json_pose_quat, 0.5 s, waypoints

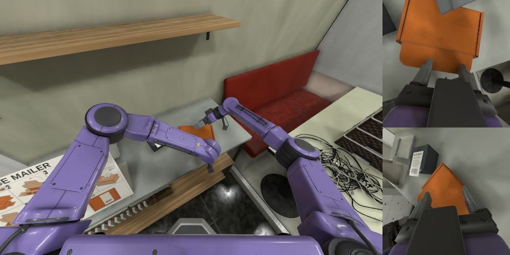R 635 -43 117, 1 74 -68, 82 -39 -42, 80. L 492 -57 86, 57 4 -82, 6 -100 0, 66. Base. Camera 127 0 682, 65 0 -76, 0 -100 0
{"right": {"position": [0.635, -0.043, 0.117], "rotation": [0.355, -0.813, -0.420, -0.189], "gripper": 0.080}, "left": {"position": [0.492, -0.057, 0.086], "rotation": [0.010, -0.953, -0.030, -0.300], "gripper": 0.066}, "base": [0.000, 0.000, 0.000]}

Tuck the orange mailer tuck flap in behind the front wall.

{"right": {"position": [0.670, -0.039, 0.087], "rotation": [0.447, -0.831, -0.271, -0.190]}, "left": {"position": [0.493, -0.057, 0.086], "rotation": [0.010, -0.954, -0.028, -0.298]}, "base": [0.000, 0.000, 0.001]}
